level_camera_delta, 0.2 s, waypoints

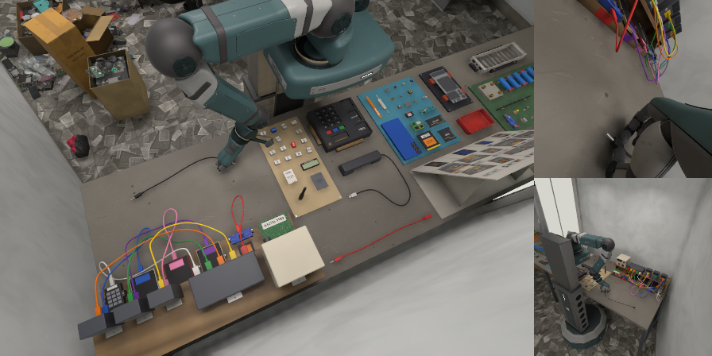R -120 890 420, -25 95 20, -62 0 -79, 3, tips 18 31 106, 19 54 108, 7 44 69. Base. Camera 1690, 3 93 38, 100 -3 0

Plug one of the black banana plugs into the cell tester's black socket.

R501501500493515492497t500502500i501496498m500500497 B500500500
